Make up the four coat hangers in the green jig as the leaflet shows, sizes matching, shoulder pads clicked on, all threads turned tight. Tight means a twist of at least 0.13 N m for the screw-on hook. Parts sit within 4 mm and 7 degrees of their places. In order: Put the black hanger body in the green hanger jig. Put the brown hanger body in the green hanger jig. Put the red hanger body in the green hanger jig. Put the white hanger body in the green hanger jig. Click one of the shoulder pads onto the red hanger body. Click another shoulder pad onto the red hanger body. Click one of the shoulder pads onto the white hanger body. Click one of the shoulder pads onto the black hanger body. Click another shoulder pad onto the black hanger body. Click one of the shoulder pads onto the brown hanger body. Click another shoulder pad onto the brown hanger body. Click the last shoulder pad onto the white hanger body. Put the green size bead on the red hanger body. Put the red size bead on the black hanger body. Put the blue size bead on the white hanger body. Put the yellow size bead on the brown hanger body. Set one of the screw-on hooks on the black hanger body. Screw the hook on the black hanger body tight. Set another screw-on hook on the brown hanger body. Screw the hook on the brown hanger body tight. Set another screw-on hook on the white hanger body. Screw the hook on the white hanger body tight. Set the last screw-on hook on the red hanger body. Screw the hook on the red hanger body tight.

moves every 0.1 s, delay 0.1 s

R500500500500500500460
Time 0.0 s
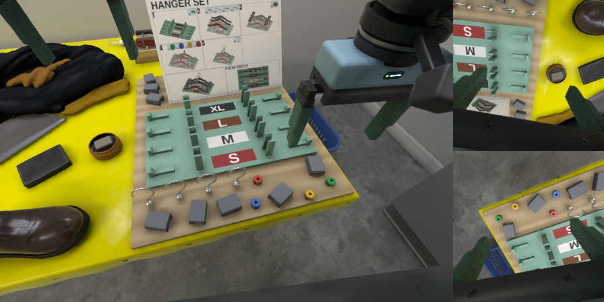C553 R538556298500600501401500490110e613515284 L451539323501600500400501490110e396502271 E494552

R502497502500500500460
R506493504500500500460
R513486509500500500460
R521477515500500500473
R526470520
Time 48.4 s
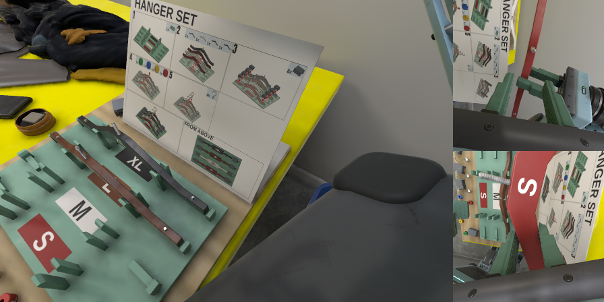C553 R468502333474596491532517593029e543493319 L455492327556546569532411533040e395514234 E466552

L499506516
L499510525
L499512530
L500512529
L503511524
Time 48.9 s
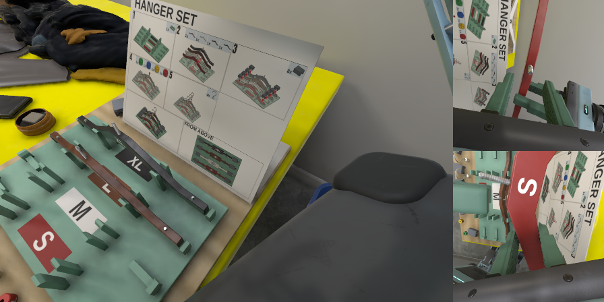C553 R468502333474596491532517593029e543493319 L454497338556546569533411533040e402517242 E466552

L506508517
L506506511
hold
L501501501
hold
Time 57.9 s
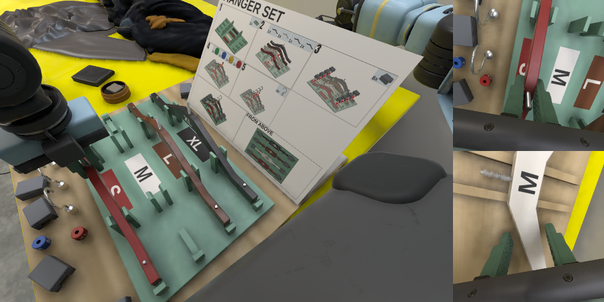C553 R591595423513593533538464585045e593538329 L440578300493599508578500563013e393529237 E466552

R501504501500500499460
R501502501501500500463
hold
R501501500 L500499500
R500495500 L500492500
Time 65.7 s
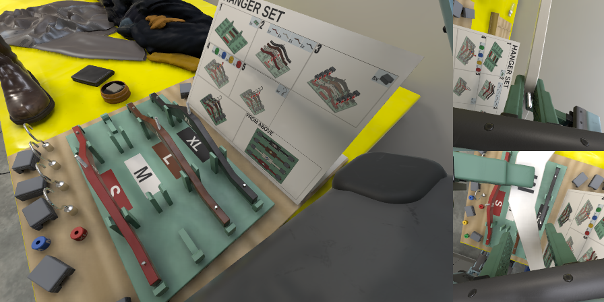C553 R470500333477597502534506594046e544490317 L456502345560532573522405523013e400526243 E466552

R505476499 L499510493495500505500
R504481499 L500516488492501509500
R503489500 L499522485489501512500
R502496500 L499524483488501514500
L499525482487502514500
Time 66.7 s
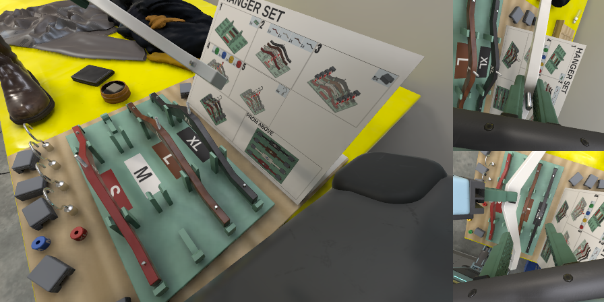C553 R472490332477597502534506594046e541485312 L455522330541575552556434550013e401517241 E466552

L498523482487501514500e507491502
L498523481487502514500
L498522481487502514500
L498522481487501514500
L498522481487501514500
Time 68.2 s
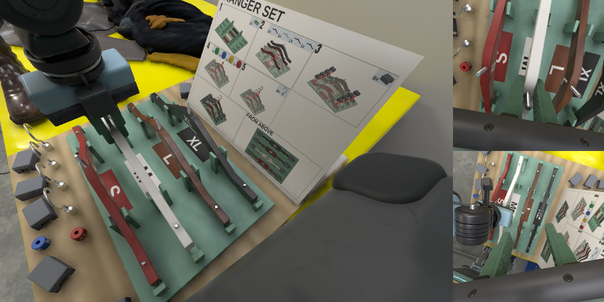C553 R472490332477597502534506594046e541486312 L453567310493599508578500563013e406521247 E466552

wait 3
L501499500
hold
L500499500
hold
hold
L501504501498500498500
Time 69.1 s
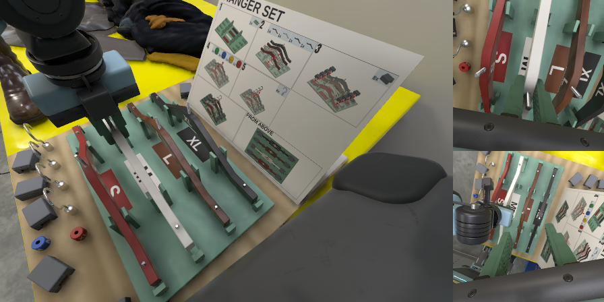C553 R472490332477597502534506594046e541485312 L453567310493599508578500563013e406521247 E466552

L502509503496500496500
L502514502
L500515501
L499513501
L499510501
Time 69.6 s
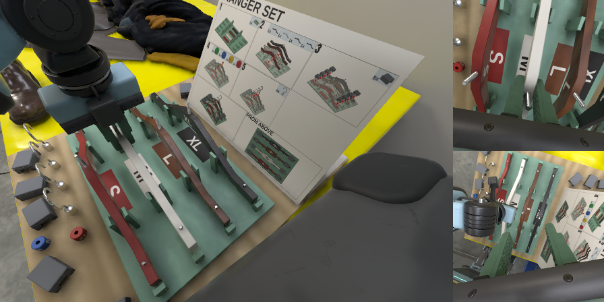C553 R472490332477597502534506594046e541485312 L453573311497600504578500563013e407524248 E466552

L498506502
L498503503
L498503502500500500500
L500504500501500501500
L500505499
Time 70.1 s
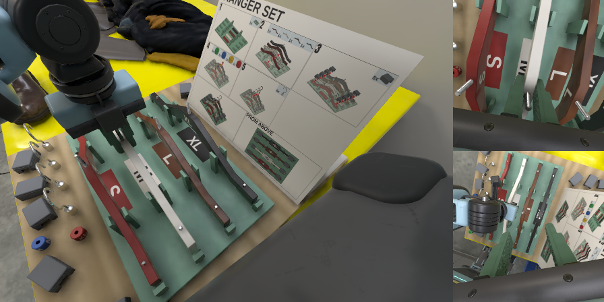C553 R472490332477597502534506594046e541485312 L453575312496600505578500563013e406526249 E466552

L501505499501500501500
L501505499501500501500
L500505499501500501500
L500503500
hold
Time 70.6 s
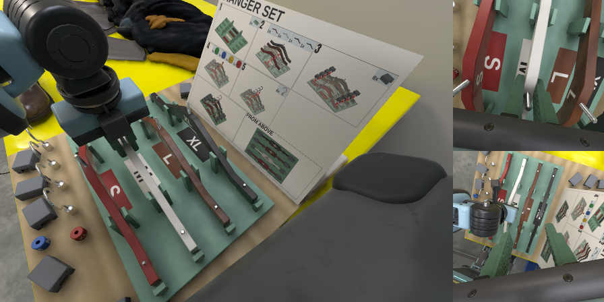C553 R472490332477597502534506594046e541485312 L453578311493599508578500563013e406527248 E466552

hold
L500501500499500499523
hold
hold
hold
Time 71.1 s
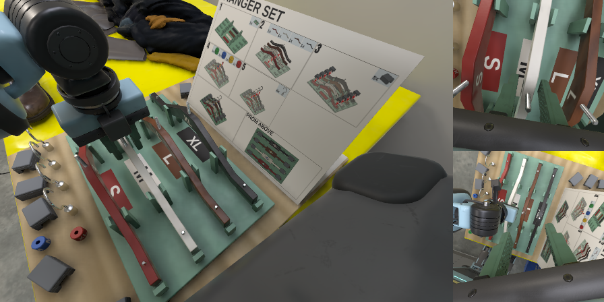C553 R472490332477597502534506594046e541485312 L453578311494600508578500563036e406527248 E466552

L500498500500500500500
L500492500
L500483500e502486499
L500469500
L500457499500500500515
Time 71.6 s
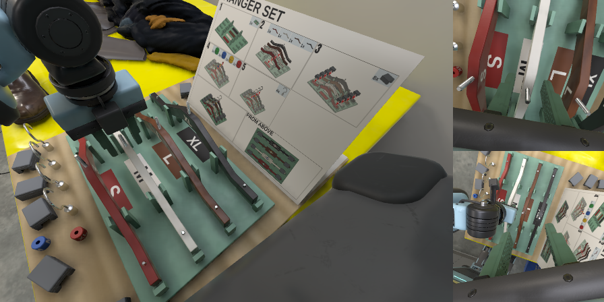C553 R472490332477597502534506594046e541485312 L453573311494600508578500563036e406525248 E466552

L498457495500499499500
L495465490499497499500
L489484479497494497500
L484502468496491495500e474504479
R499500500 L480515460496489494500e465510470
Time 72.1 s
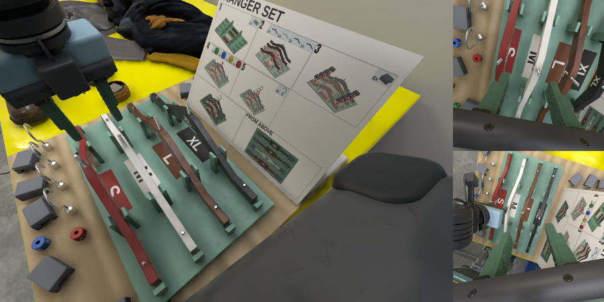C553 R472490332477597502534506594046e541485312 L450557304497600505573499568051e404517244 E466552

L479520457495489494500e465513467
L479522456495488494500
L479522456495488494500
L478521456495488493500
L479521457494488493500
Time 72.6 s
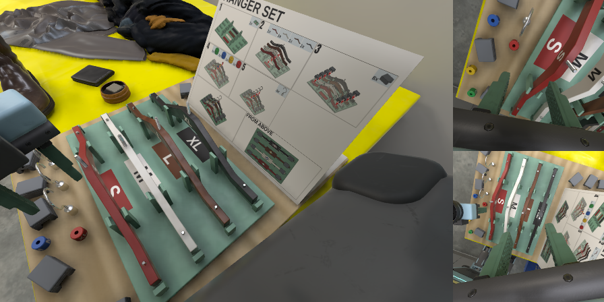C553 R472490332477597502534506594046e541486312 L438567281508600497557498582051e386524226 E466552

L480523459494489494500e479516458
L482525464495490495500e483513459
L487529474497493496500
L492532484498496498500
L497527493499498499500
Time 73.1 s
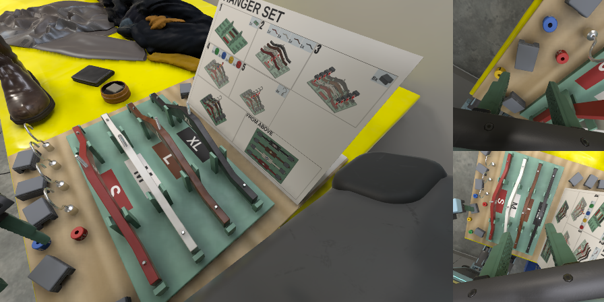C553 R472490332477597502534506594046e541486313 L428583263519598492541500591051e375536203 E466552

L500518498
L500509500
hold
hold
hold
L500507501
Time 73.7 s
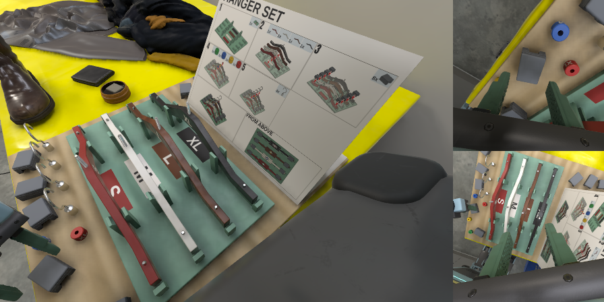C553 R472490332477597502534506594046e541486312 L428588262519598491540500592051e374538202 E466552

L500515501
L500520500
L499519500
L500516500
L500512500
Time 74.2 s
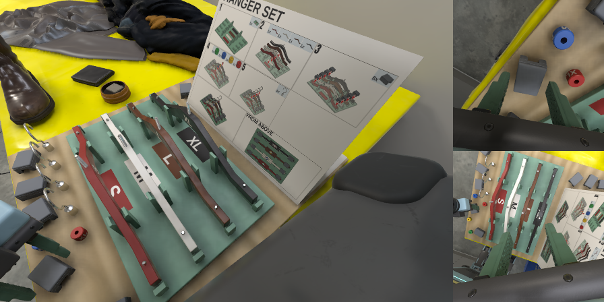C553 R472490332477597502534506594046e541486312 L428596262519598491540500592051e375543202 E466552

L500507500
hold
hold
L500500500500500500460
L500500500500500500460
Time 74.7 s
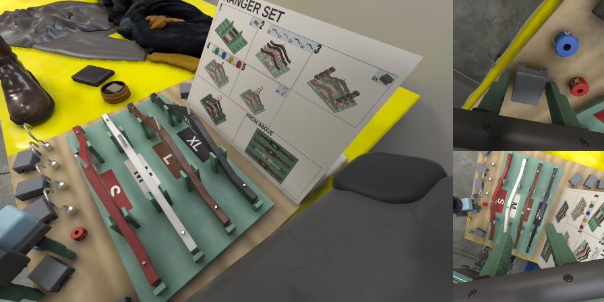C553 R472490332477597502534506594046e541486312 L428599262519598491540500592051e375544202 E466552

L500500500500500500460
L500500500500500500464
hold
hold
L500494500e500493501
L502488500
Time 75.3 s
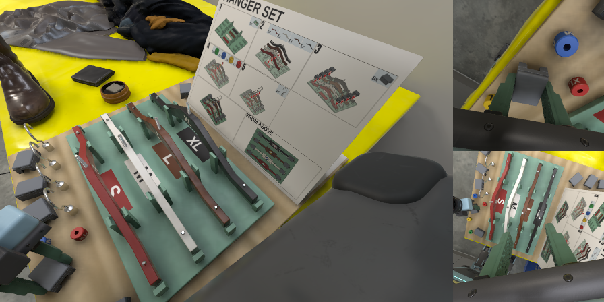C553 R472490332477597502534506594046e541486312 L428599262519598491540500592036e375543203 E466552

L509481500500503501500
L518478499500506500500
L530479499500509500500
L539484498500512500500
L544486499500514500500
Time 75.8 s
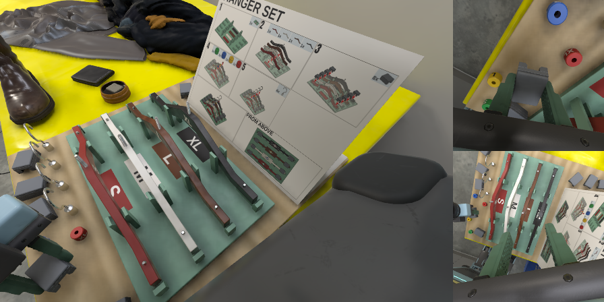C553 R472490332477597502534506594046e541485312 L436590262518598490547500588036e376539208 E466552

L546487499500515500500e518488539
L546487498500515500500
L545488498500514500500
L542491499499513499500
L536493500500512499500
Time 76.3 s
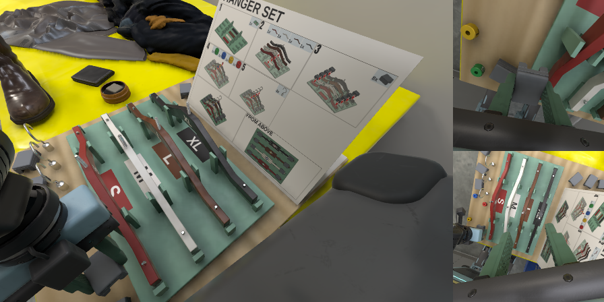C553 R472490332477597502534506594046e541486312 L460583260514598486569500572036e386534228 E466552

L524497499500508500500
L513501499500504500500
L505502500
hold
L500500500
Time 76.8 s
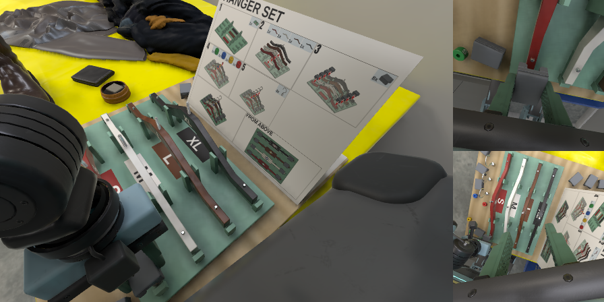C553 R472490332477597502534506594046e541486312 L472581260513598484578500563036e394533238 E466552

hold
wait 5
L496505503
L494511507
L493515508
L494515507e496507497
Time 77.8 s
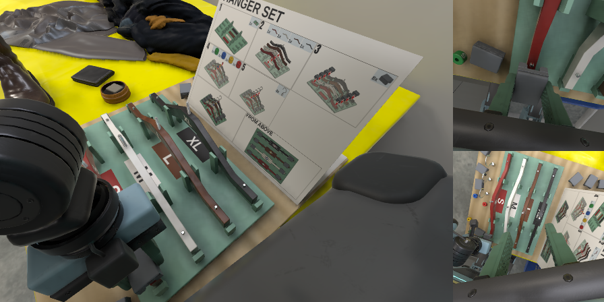C553 R472490332477597502534506594046e541486312 L470583261513598484578500563036e393535238 E466552

L496514505e499504499
L498512502
L500510500
L500509500
L500509499
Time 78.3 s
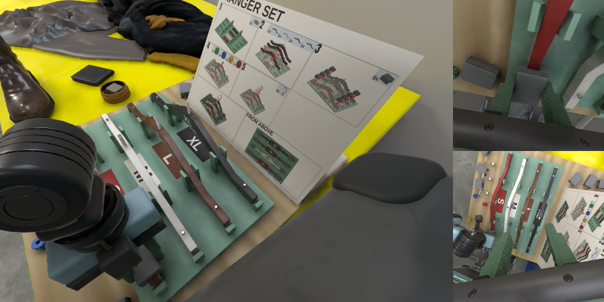C553 R472490332477597502534506594046e541485312 L469590264513598484578500563036e393538237 E466552

L500511500
hold
hold
L500506500
L499502500500500500512
hold
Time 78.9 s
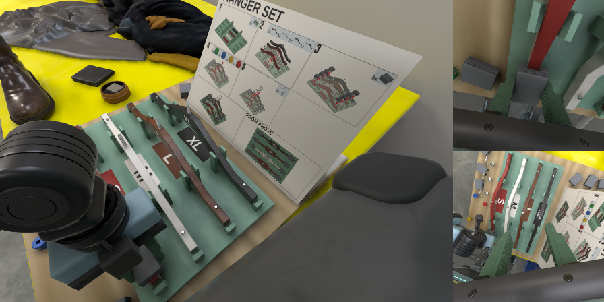C553 R472490332477597502534506594046e541486313 L469590264513598484578500563036e392538237 E466552

hold
hold
L500498500
L500492500500499500500
L500483500
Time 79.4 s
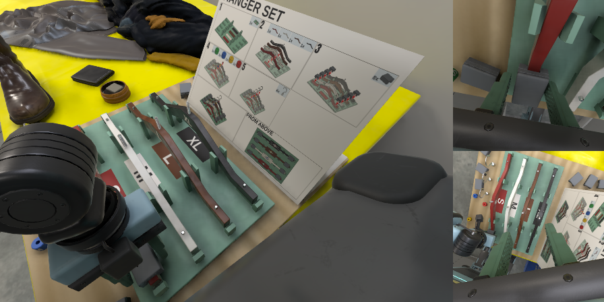C553 R472490332477597502534506594046e541485312 L469591263513598484578500563048e392538237 E466552

L500470500500498500500
L498461501500496500503
L491463505500493500500e497478493
L481471510500489500500e493480487
L470483517500483500500
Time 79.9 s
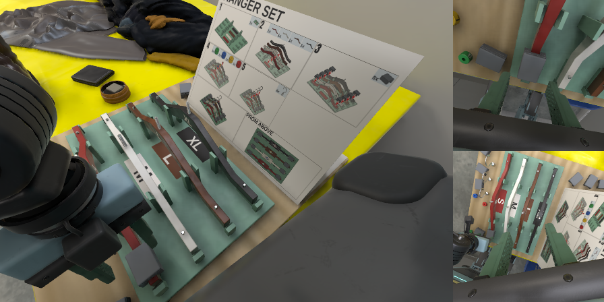C553 R472490332477597502534506594046e541485312 L467575264514598485574500568051e392530235 E466552

L460493521500479500500
L455499524500477500500
L454500525500477500500
L454500525500477500500e490500483
L454500524500477500500e492498485
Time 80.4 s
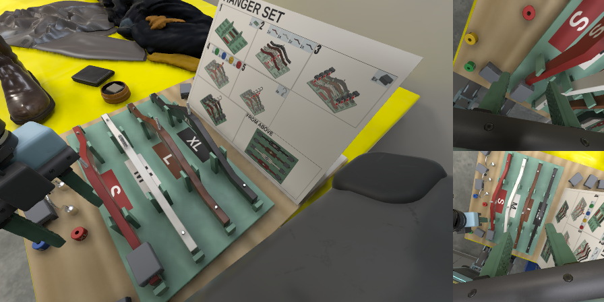C553 R472490332477597502534506594046e541486313 L446571276519598491543500590051e384529225 E466552

L454499525501477500500
L454499525501476501500
L454501525500476501500
L454500525500477500500e500499500
L454500525500477500500e501497501
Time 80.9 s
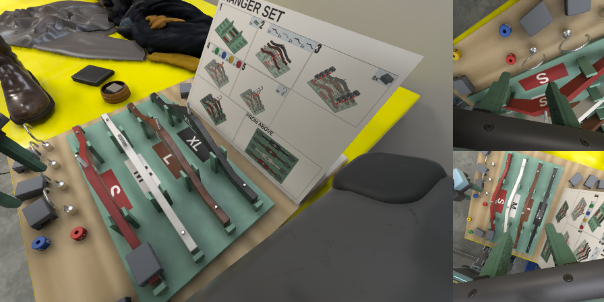C553 R472490332477597502534506594046e541485312 L421571290521598500501500600051e381529219 E466552

L455502524501478501500
L463510520501482501500
L473519515500486501500
L485530509500492500500
L494536504
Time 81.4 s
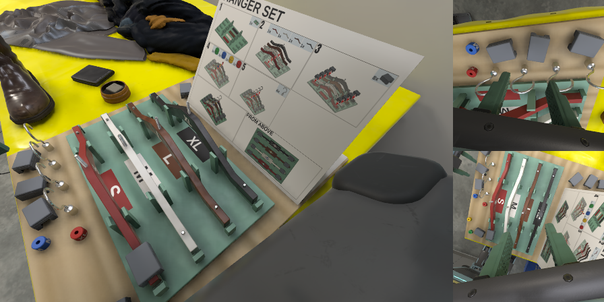C553 R472490332477597502534506594046e541485312 L400575301520598507465501594051e382531221 E466552

L498531501e498513497
L500520500e499506499
L501510500
hold
L500500500
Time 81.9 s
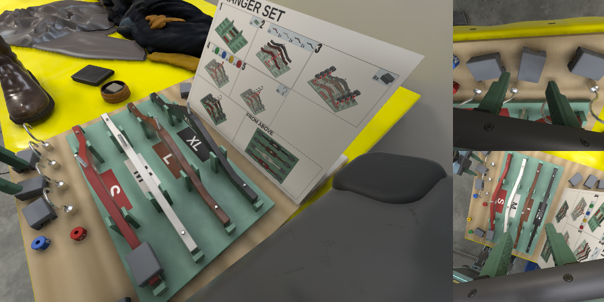C553 R472489332477597502534506594046e541485312 L398588302520598508463500593051e382536221 E466552

hold
hold
hold
L499507500500499500500
L498514500
L498519500500499500500
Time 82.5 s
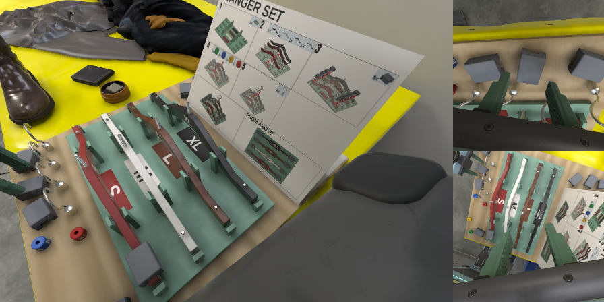C553 R472490332477597502534506594046e541485312 L398591302519598508462500593051e381538221 E466552

L499519500
L500517500
L500512500
L500507500
hold
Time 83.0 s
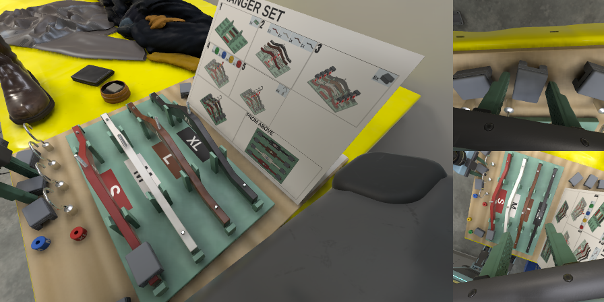C553 R472490332477597502534506594046e541485312 L398598302519598508462500592051e381542221 E466552

hold
L500500500500500500460
L500500500500500500460
L500500500500500500460
hold
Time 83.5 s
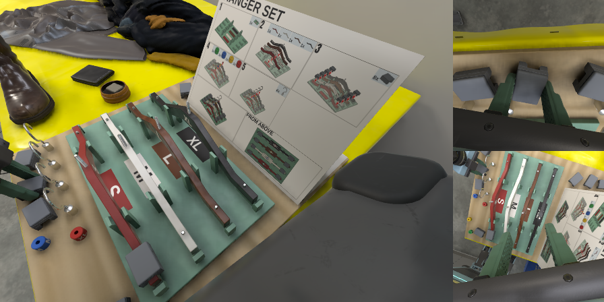C553 R472490332477597502534506594046e541485312 L398599302519598508462500592036e381542221 E466552

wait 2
L500492500500498500500
L500483500500496501500
L500469501500494501500e500482500
L500458500500493500500e500477499
L501451501500491500500e501476499
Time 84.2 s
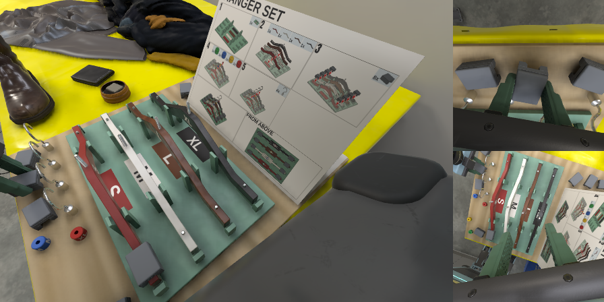C553 R472490332477597502534506594046e541485312 L398592303518598509457500590036e381538220 E466552

L501452501500489500500e502477501
L503459507500484500500
L504470514500477500500
L507484522500469500500
L509494528501463500500e511490517
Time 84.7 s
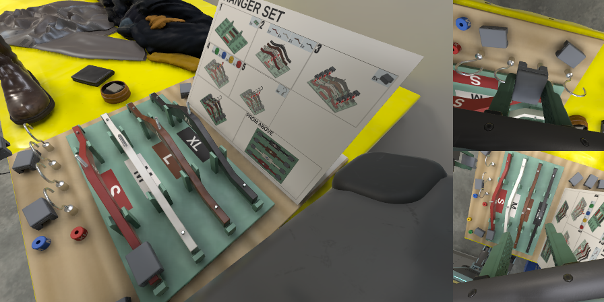C553 R472490332477597502534506594046e541485312 L399568307514598514429500571036e384526224 E466552

L510500530501460500500
L510500531500459500500
L510500531500458500500
L511500530501458501500e524493527
L510500529501459501500e528491529
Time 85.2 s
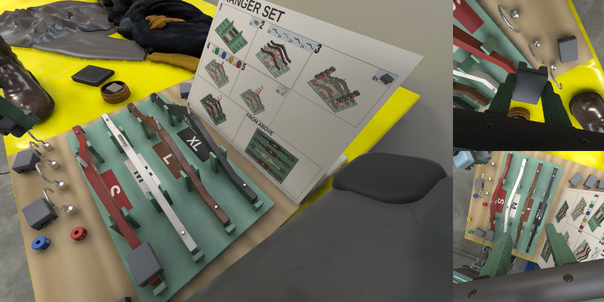C553 R472490332477597502534506594046e541485312 L404568321503598520401500512036e392523234 E466552

L510500529501460501500
L509504526501463500500
L508512521500469500500
L504521514500479500500
L502529507501489501500
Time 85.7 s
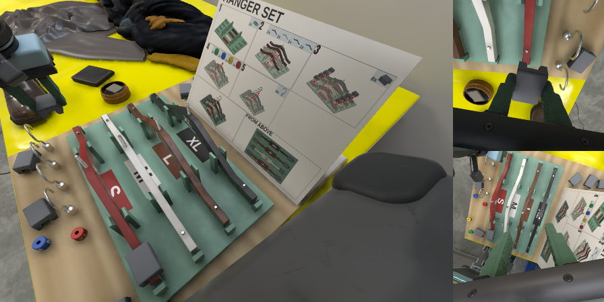C553 R472490333477597502534506594046e541486313 L410571336488598516419500442036e410524251 E466552

L500526502
L500518500
L500509500
hold
hold
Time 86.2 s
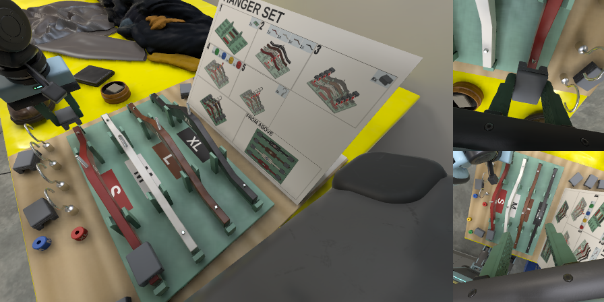C553 R472490332477597502534506594046e541486313 L410581337486598516422500437036e410529251 E466552

hold
L502505497e497498499
L504510494
L504514492499499499500
L503515492
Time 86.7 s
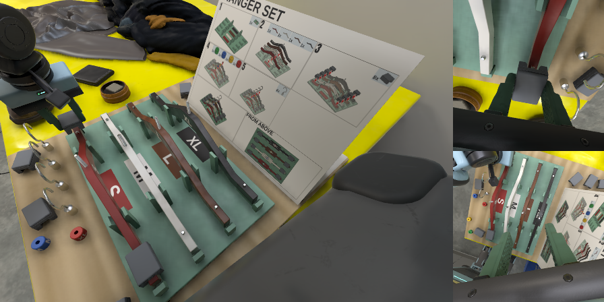C553 R472490332477597502534506594046e541485312 L411584336486598516422500437036e408528250 E466552

L502515495
L501512499
L500510500
L500509500
L500508500
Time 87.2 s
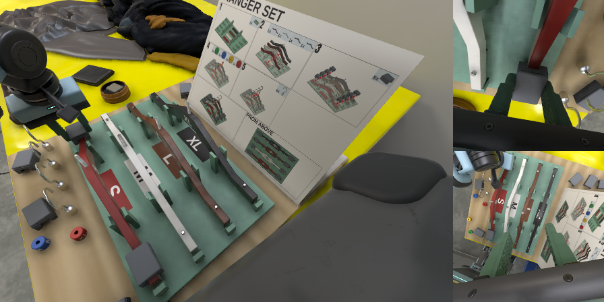C553 R472490332477597502534506594046e541485312 L412590334487598516423500437036e406531249 E466552

L500509500500500500500
hold
hold
L500511500
L500512500
L500514500
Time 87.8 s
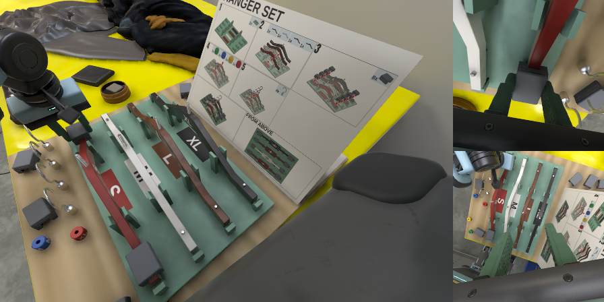C553 R472490332477597502534506594046e541486313 L412591334487598517423500437036e406532249 E466552

L500514500
hold
hold
L500508500
L500502500499500500512
L500501500
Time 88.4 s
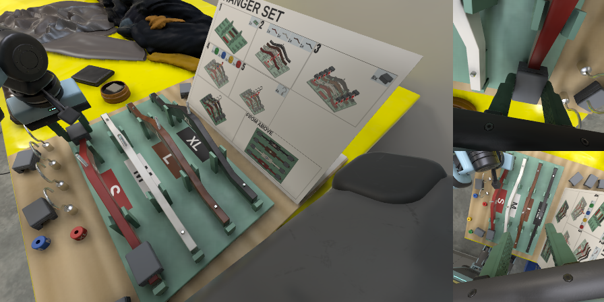C553 R472490332477597502534506594046e541485312 L412590334487598517423500437040e406532249 E466552

L500500500
hold
L500498500
L500492500
L500483499500500500503e501487500
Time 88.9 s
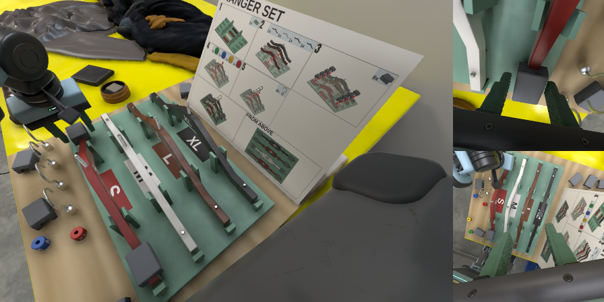C553 R472489332477597502534506594046e541485312 L412590334487598516423500437048e406532249 E466552

L500472494499500499500
L500466487498499499500
L499472472497498497500
L498482458496497496500
L496489449496496495500
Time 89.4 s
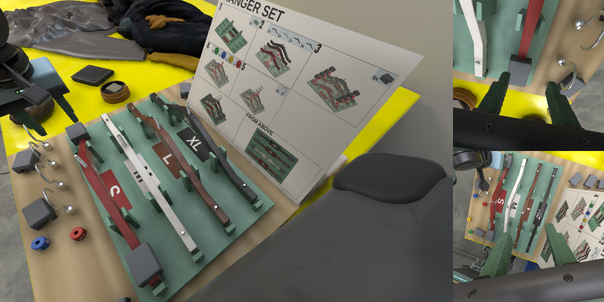C553 R472490332477597502534506594046e541485312 L411576325489599513424500435051e402524244 E466552

L497493445495495495500e469490461
L497493444494495495500
L498494445494495495500
L498503451495496495500
L498513461496497496500
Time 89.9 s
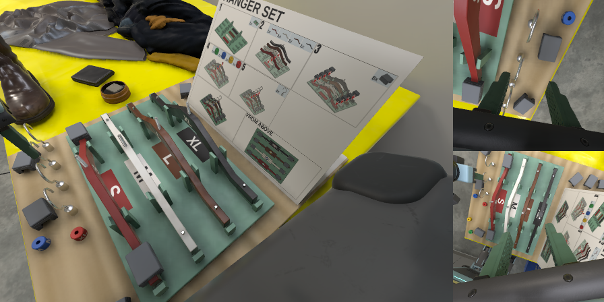C553 R472490332477597502534506594046e541486312 L409573295498600503430501428051e383521220 E466552

L499527477497498497500
L500536490498499499500e495514495
L500533498
L500522500
L500512500
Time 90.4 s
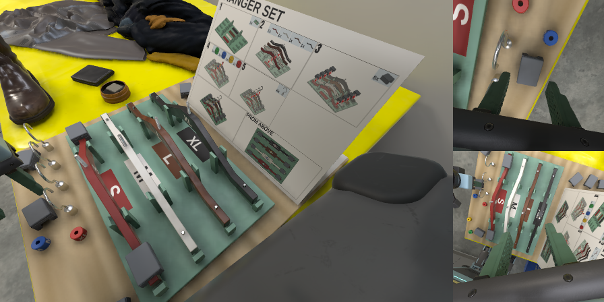C553 R472490332477597502534506594046e541485312 L409586288500600500432500427051e380526216 E466552

hold
hold
hold
L499507500
L498515499
L498519499500499500500
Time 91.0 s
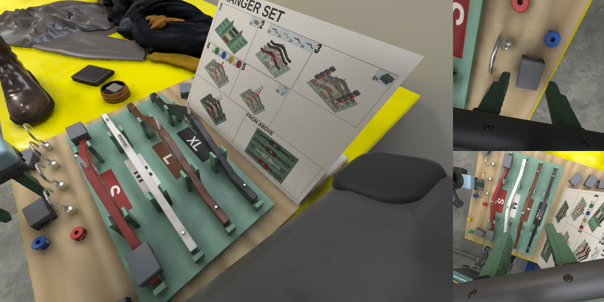C553 R472490332477597502534506594046e541485312 L409589288500600500431500427051e380528216 E466552

L499519500
L500516500
L500512500
L501507500
hold
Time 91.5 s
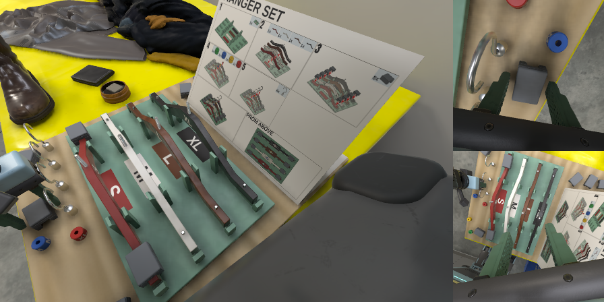C553 R472490332477597502534506594046e541485312 L409598288500600500432500427051e380533217 E466552

L500500500
L500500500500500500460
L500500500500500500460
L500500500500500500460
L500500500500500500463
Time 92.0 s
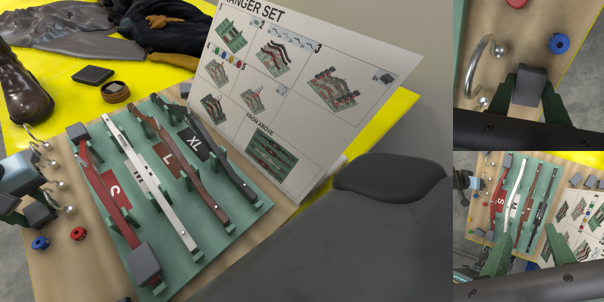C553 R472490332477597502534506594046e541485312 L409599288500600500432500427036e380533217 E466552

hold
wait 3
L500492500
L500483500e501489500
L500470500e501483498
L500459500e502479499
